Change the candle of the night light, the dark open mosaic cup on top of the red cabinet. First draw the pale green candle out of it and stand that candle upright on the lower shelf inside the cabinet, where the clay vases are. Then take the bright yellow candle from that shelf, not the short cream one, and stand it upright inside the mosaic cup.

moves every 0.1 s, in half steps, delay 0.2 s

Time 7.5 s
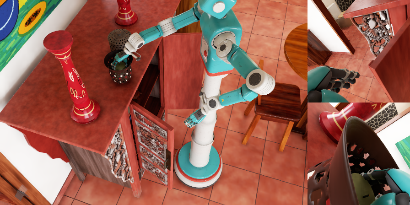C554 R447778509483598493410482461050t510501582i516562583m503561583r494527541l487526537e509755555 L532790438487592537583489555063t510508581i514431582m503430583r492430580l481431568e591720431

R504500502
Rt505545484r500500498l500500498
hold
R504490504
R504474504
R504454502500500502500
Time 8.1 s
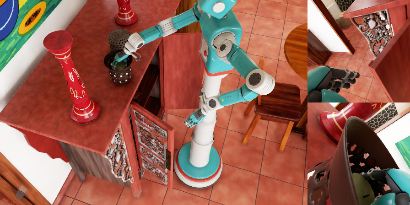C554 R447778509483598493410482461050t509501582i516561583m504561583r494526539l486526535e509754555 L532790438487592537583489555063t510508581i514431582m503430583r492430580l481431568e591720431

R504438502
R504432504
R504432504
R504424504
R504410502
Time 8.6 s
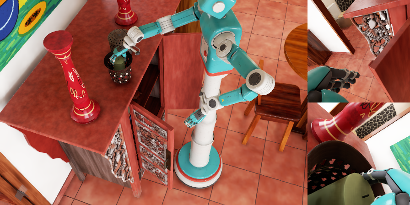C554 R447764509483598493410482461050t510501582i516561583m504561583r494526538l486526534e506748555 L532790438487592537583489555063t510508581i514431582m503430583r492430580l481431568e591720431

R508406507500496500500
R515412511500486498500
R529430522498476496500
R543452537496470496500
R557474548496466496500
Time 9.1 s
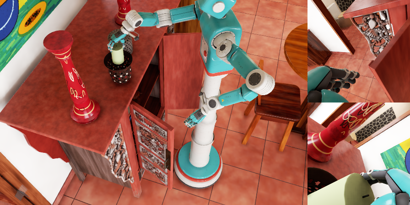C554 R449742510484598492412483455050t510501582i516561583m504561583r494526538l486526534e503737555 L532790438487592537583489555063t510508581i514431582m503430583r492430580l481431568e591720431

R567492551498462498500
R571510547498464500500e518532563
R575528541496466502500
R576546535498470502500
R576562529498474500500
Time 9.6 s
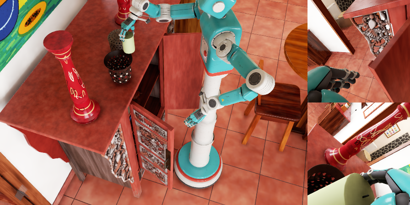C554 R464739521490598486431483430050t510501582i516561583m504561583r494526538l486526534e507744571 L532790439487592537583489555063t510508581i514431582m503430583r492430580l481431568e591720431

R573574523498480500500
R565582517498486500500
R557584512498492500500
R553584510498496500500
R550584506498500502500
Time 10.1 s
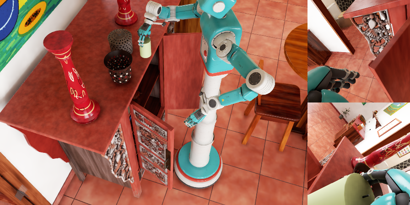C554 R483758527491598482446481418050t510501582i516561583m504561583r494526538l486526534e521759584 L532790439487592537583489555063t510508581i514431582m503430583r492430580l481431568e591720431

R548584503498504502500
R544586501496506502500
R542588499496510504500e572536503
R534588496498514504500
R527584494502518504500
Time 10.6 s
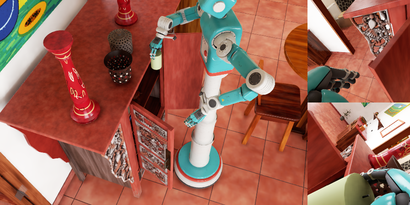C554 R495782527489597480444477420050t510501582i516561583m504561583r494526538l486526534e540768590 L532790439487592537583489555063t510508581i514431582m503430583r492430580l481431568e591720431

R519574491504522504500 L502500502
R515564487506522502500
R513554485508524501500
R511542485510526501500
R511526491508522501500
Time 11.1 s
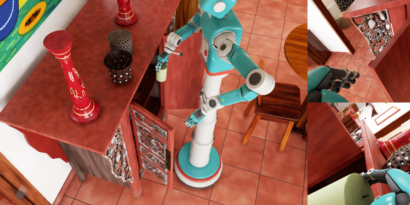C554 R500802524483597485431477431050t510501582i516561583m504561583r494526538l486526534e554778581 L532790439487592537583489555063t510508581i514431582m503430583r492430580l481431568e591720431

R506510496t506545484i498478498r499501499l500501500
hold
hold
hold
hold
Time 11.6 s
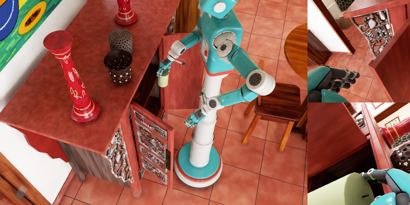C554 R501808522481598492423480439050t513501582i516561583m504561583r493527538l486527534e558780576 L532790439487592537583489555063t510508581i514431582m503430583r492430580l481431568e591720431

Rt502545484r500501499l500501499
R502496500
hold
hold
Rt501545484
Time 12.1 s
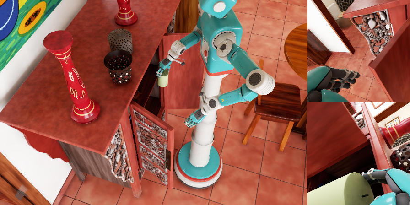C554 R501807522481598492423480439050t513501582i516561583m504561583r493528537l486528533e557780575 L532790439487592537583489555063t510508581i514431582m503430583r492430580l481431568e591720431

hold
R502498504
R502502504 L502502504
R502508502e502512494 L502508502e504516500
R502514502e502522494 L502516502e504524500
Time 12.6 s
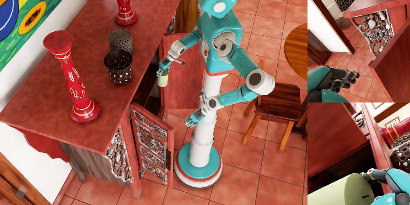C554 R501808522481598491423480439050t510501582i516561583m504561583r493528537l486528533e557780575 L532790439487592537583489555063t510508581i514431582m503430583r492430580l481431568e591720431

R502522502e500528498 L504524502e502526500
R502528502e498532500 L504530504e498530500
R502534502e500538500 L502536504e498538500
R502542504e500542500 L502542504e498544500
R504548504e502544498 L502550502e498550498
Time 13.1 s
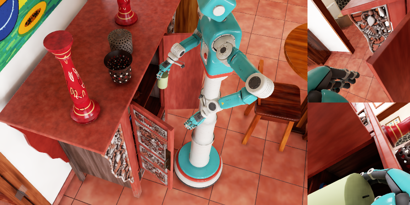C554 R501814522481598491423480439050t509501582i516561583m504561583r493528537l486528533e558788575 L532796439487592537583489555063t510508581i514431582m503430583r492430580l481431568e591728431

R504550502e502544498 L504552502e498552498
R502546502e500542498 L504548504e498548498
R502540502e498540500 L502542504e498542500
R502538502e498540500 L502538502e498540500
R502536502e498540500 L502536502e500538500
